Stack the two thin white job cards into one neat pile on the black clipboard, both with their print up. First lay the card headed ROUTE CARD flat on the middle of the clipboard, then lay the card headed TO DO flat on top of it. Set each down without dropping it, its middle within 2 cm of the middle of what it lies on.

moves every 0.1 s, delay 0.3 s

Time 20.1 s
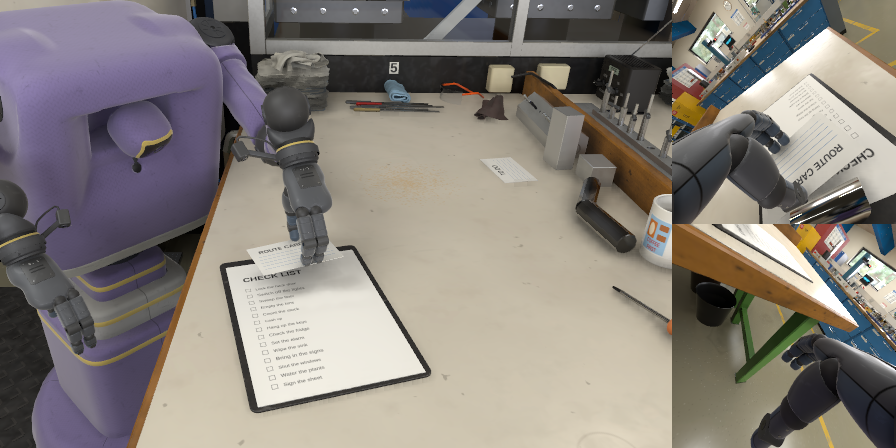C530 R398643420500600500572500430083t517489604i526592607m507592607e306595417 L484615435501600499459502591054t516494606i526424607m507424607e468608522

L509507470498501499500e498467485
L508510473498501499500e493468484
L506512479e489472485
L504512485498501500500e487478487
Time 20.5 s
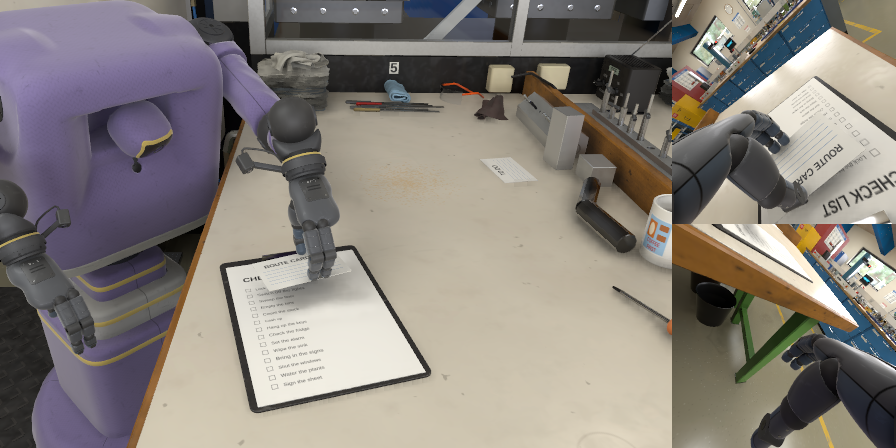C530 R398643420500600500572500430083t517489604i526592607m507592607e306595417 L488617424502600497460504592054t516494606i526424607m507424607e469596517

L502509492e489485490
hold
hold
hold
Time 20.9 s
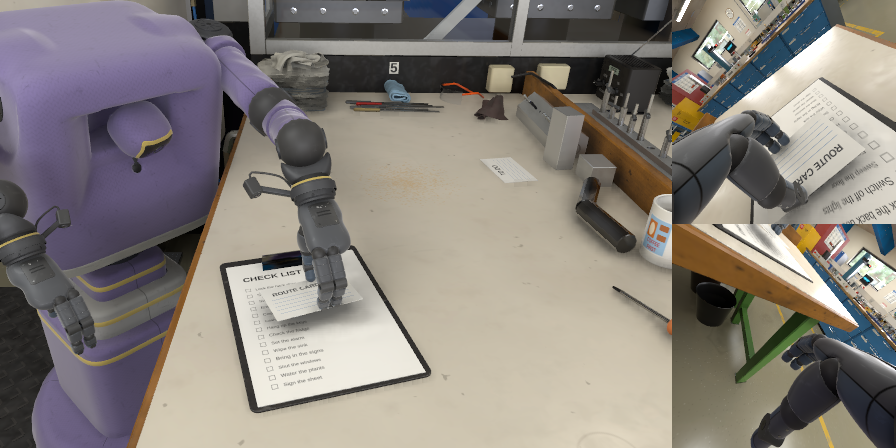C530 R398643420500600500572500430083t517489604i526592607m507592607e306595417 L491621415502600495461506592054t516494606i526424607m507424607e466588512

hold
L498500502
L498501502
L497502502
L497504502
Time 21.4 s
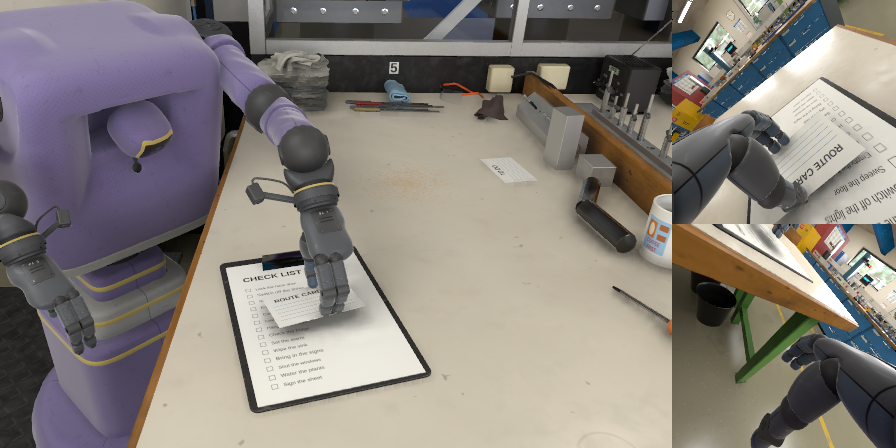C530 R398643420500600500572500430083t517489604i526592607m507592607e306595417 L492622414502600494461506592054t516494606i526424607m507424607e466587512

L498505502
L498505502e500497499
L498505502e500496500
L499504502e498496499
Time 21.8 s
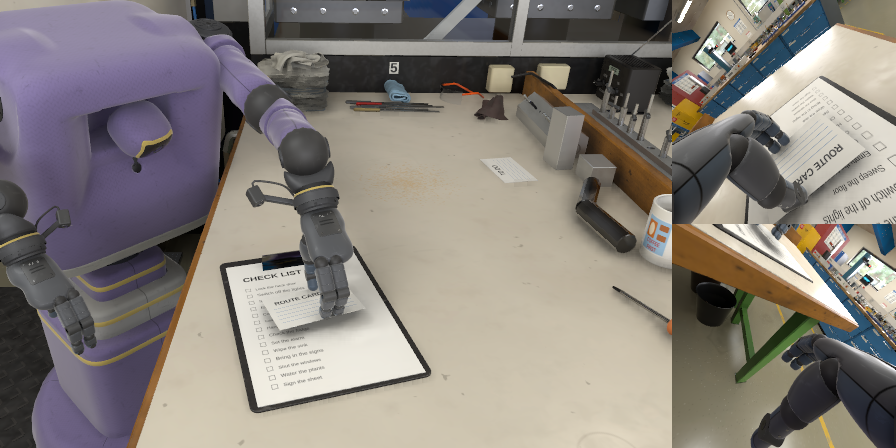C530 R398643420500600500572500430083t517489604i526592607m507592607e306595417 L492623414502600494461506592054t516494606i526424607m507424607e465587511

L497504503e498498499
L498504503
L498500502
R499500500
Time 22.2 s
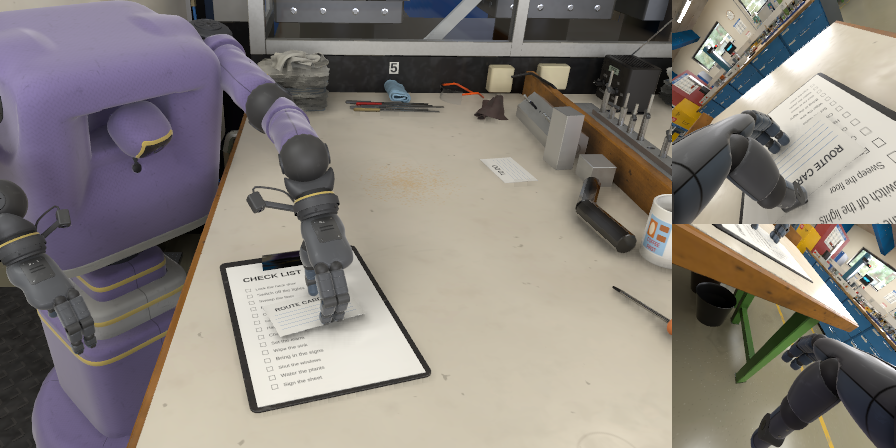C530 R398643420500600500572500430083t517489604i526592607m507592607e306595417 L492625414502600494461506592054t516494606i526424607m507424607e466587512

hold
hold
hold
hold
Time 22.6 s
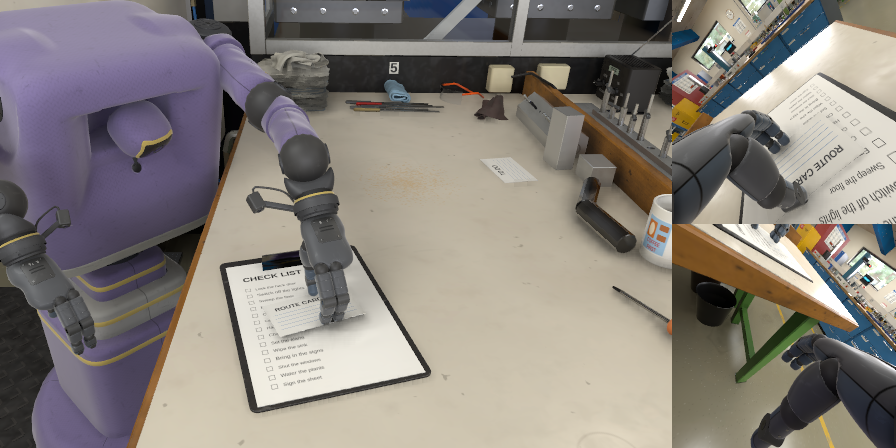C530 R398643420500600500572500430083t517489604i526592607m507592607e306595417 L492625414502600495461506592054t516493606i526424607m507424607e466586512

L498499504500499499500t501495500i500504500m500501500
L497498505t501504501i500496501m500494501
L497498504t501514499i500487500m500487500
L497498503t501518498i500485499m500485499
L498498502i500489499m500489499e500494499
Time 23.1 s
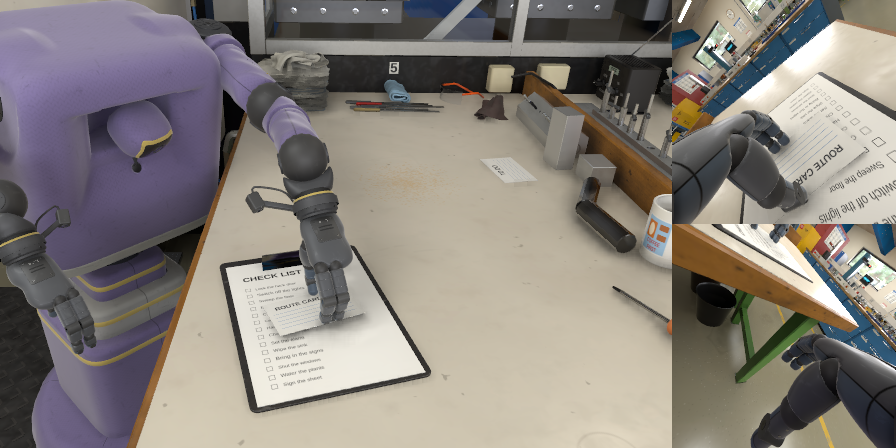C530 R398643420500600500572500430083t517489604i526592607m507592607e306595417 L492625415503600495461506592054t516493606i526424607m507424607e466587512

L498497502
L499496502
L497496502
L497494502
